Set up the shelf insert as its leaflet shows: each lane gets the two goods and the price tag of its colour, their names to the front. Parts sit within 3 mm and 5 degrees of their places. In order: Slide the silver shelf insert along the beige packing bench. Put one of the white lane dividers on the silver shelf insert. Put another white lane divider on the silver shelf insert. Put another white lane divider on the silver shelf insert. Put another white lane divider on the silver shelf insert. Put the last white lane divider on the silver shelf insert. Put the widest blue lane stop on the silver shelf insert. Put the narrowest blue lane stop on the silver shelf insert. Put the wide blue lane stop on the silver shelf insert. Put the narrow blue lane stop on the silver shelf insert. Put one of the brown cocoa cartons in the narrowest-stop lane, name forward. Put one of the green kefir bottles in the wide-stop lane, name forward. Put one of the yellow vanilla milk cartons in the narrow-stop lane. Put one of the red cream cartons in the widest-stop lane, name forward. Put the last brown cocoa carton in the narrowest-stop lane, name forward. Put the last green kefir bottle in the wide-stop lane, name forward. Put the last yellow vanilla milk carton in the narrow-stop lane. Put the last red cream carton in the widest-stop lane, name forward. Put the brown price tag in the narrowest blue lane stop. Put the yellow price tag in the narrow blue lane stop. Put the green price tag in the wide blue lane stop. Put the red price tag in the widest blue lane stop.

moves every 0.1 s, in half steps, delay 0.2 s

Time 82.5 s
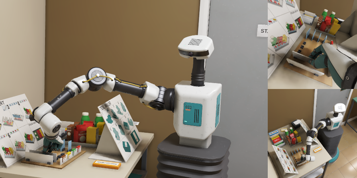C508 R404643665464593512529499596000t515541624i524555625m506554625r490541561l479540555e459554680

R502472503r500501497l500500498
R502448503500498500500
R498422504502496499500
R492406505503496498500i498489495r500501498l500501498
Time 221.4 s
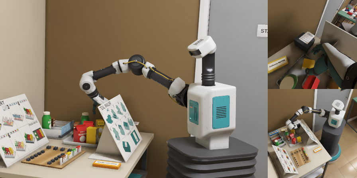C508 R458617780489593536599507513065t515507624i523586626m506586625r490540566l478539560e509541764

R502508499
hold
hold
R504500500t500501500i500499500m500499500
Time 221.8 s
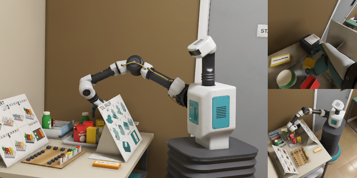C508 R457620781489591539596500528065t515507624i523586626m506586625r490540566l478539560e507542760

R503520498500498500500t500505500i500496500m500495500
R502540496
R501544494t500501500i501500500m500499500
R502534496t500505500i500497500m500498500r500500499l501500499
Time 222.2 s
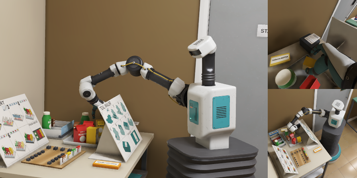C508 R457624780489591539596500529059t515509624i523584626m506584625r490540566l478539560e506543760

R504516500t499500500i501500500m500499500r499500500l501500500
R504502500t500506500i500496500m500496500r500500499l500500499
Rt500499500i500499500m500499500r500500501l500499500
Rt500499500m500501500
